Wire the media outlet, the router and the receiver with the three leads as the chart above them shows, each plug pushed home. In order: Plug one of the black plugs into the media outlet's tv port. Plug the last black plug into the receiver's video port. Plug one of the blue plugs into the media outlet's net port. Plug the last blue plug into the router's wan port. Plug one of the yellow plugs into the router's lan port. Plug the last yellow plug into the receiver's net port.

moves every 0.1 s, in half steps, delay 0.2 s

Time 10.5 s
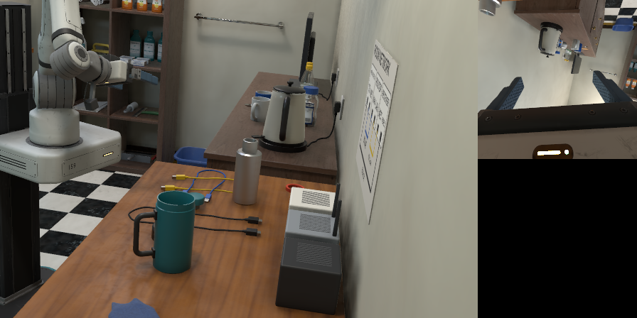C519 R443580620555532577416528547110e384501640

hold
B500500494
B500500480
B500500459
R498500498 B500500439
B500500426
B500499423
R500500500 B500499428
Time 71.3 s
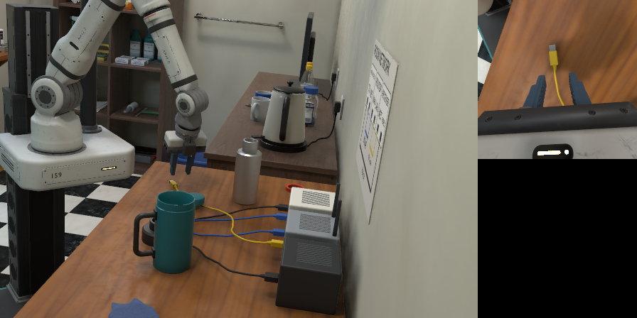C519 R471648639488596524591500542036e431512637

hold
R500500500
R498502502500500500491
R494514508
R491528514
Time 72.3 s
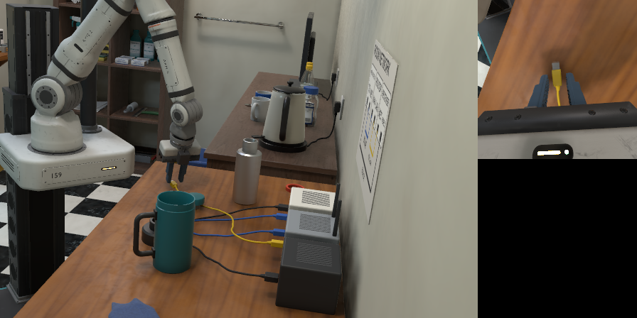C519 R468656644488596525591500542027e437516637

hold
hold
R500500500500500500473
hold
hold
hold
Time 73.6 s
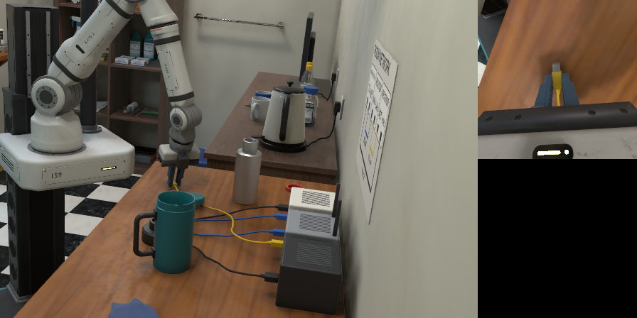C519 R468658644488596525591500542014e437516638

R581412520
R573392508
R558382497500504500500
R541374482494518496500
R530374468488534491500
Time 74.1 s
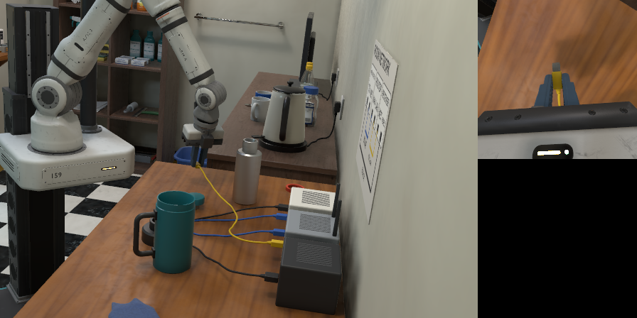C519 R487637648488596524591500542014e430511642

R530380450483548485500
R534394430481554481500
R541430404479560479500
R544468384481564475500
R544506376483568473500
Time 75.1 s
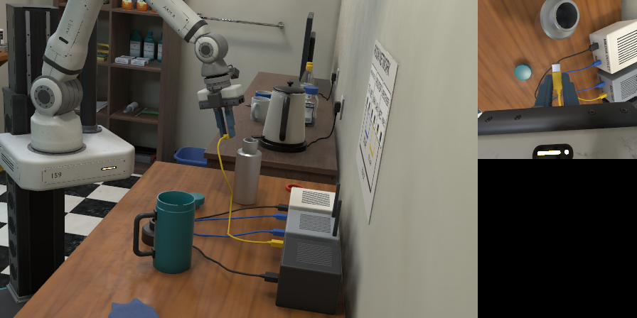C519 R507610604530595489581469450014e416506635

R534552378524568493500
R534552378526566495500
R534550378526564497500
R534550380528560497500
R534550380526556497500
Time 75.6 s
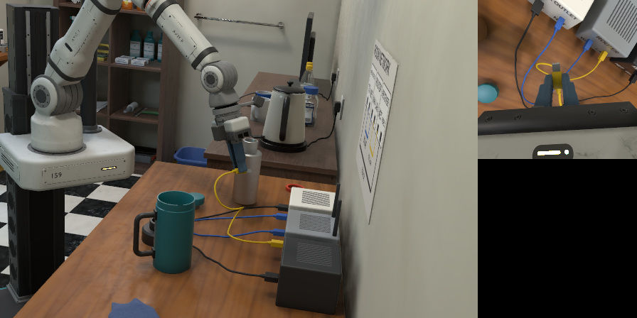C519 R516622572530595487534477409014e432519617

R532550380524550499500
R532550382520540499500
R530552384514528499500
R523558393508516500500
R515562405
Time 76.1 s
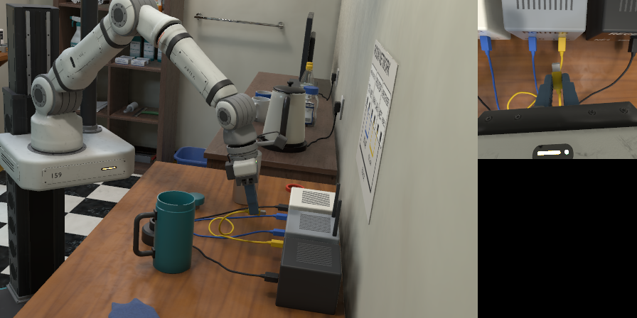C519 R525635541527596496491498400014e444543595

R508558427
R501546450
R501526476
R500508492
hold
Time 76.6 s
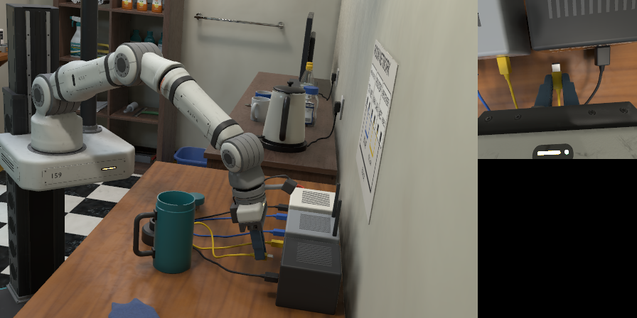C519 R527648521527596497486501401014e448563584

hold
hold
R506498498
R512496493
R516498493
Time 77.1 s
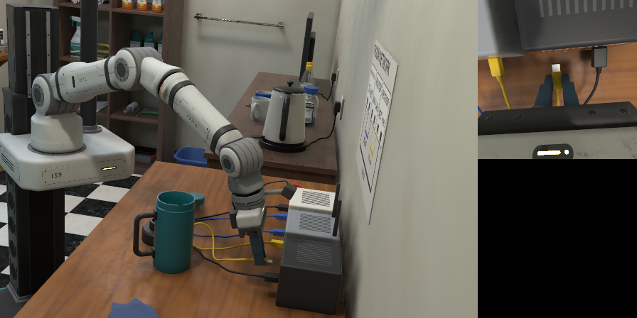C519 R528649520527596496486500401014e448564584

R514500495
R512500499
R512498499
R512498499
R514500499
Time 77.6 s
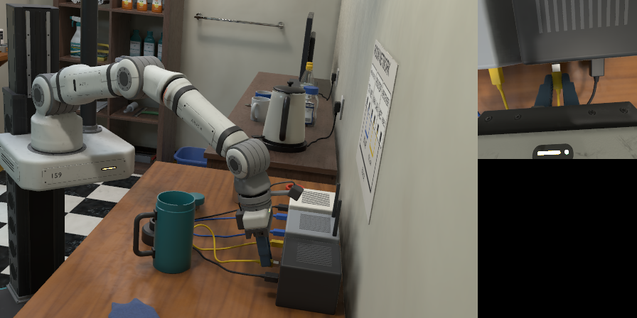C519 R531648519527596496486500401014e450569583

R516500499
R518502499
R518502499
R520502499
R518502501
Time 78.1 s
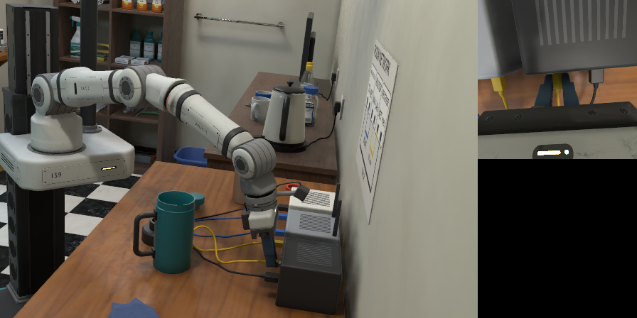C519 R534648519526597497486500401014e452575583

R512502501
hold
hold
R504502502
R498502502
R496502502
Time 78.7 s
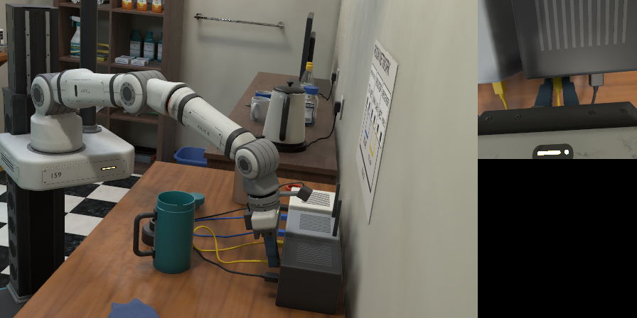C519 R535648519526597497486500401014e452576583

hold
hold
R498502502
R500502502500500502514
R500502502500500502509
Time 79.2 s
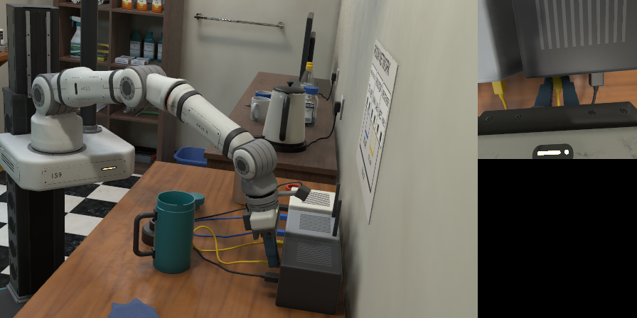C519 R535648519527596496486500401014e452574583

hold
hold
hold
hold
R498472502
R494442504500500500531
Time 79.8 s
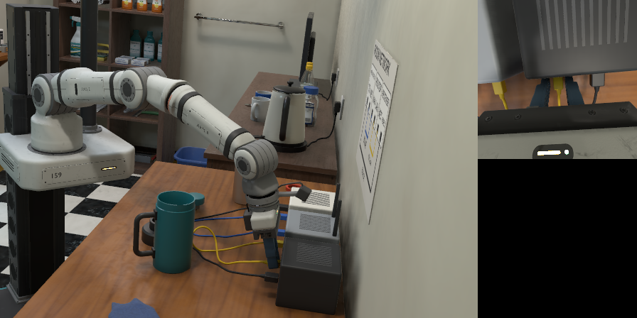C519 R535649519526596496486500401023e452575583

R489412511496500498500
R481400517492500498540
R465398528484502497540
R452408538476504497540
R440426547476502497538
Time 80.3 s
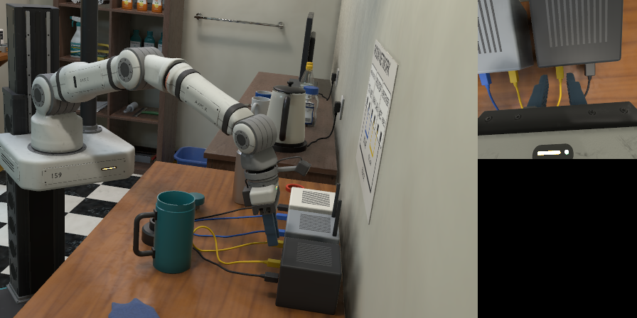C519 R532630521527596492486496401037e447553589

R438444549482502499500
R448462543488502499500
R462472532492502500500
R479486519
R492496506
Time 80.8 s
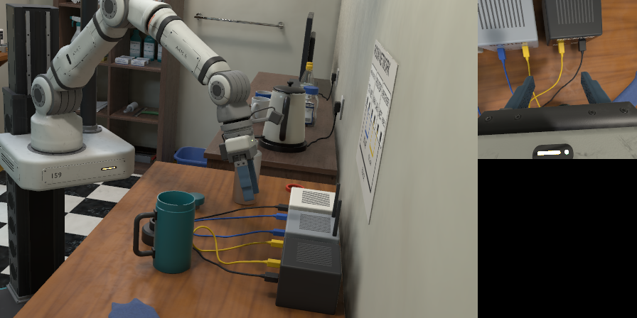C519 R518615533530592475483479404080e434526604

R500500500500500500500
hold
hold
hold
hold
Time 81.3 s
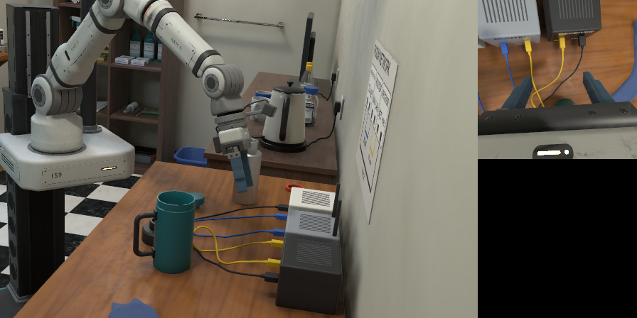C519 R516613534529592474483478404080e433525605

R498500500
hold
hold
hold
hold
hold
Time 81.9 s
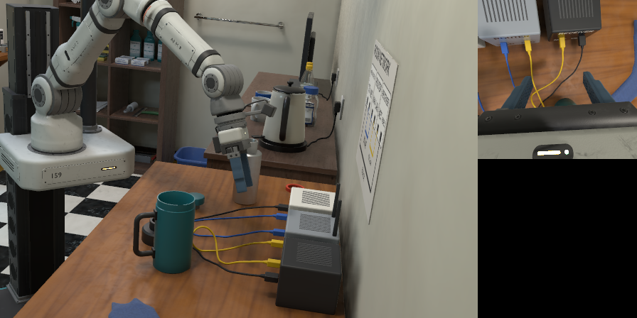C519 R516614534529592474483478404080e433525605

hold
hold
hold
hold
hold
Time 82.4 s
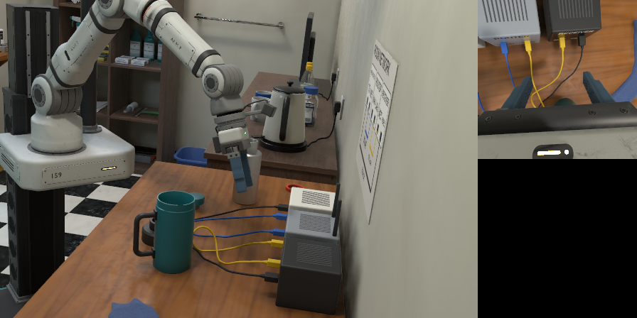C519 R516614534529592474483478404080e433525605

done
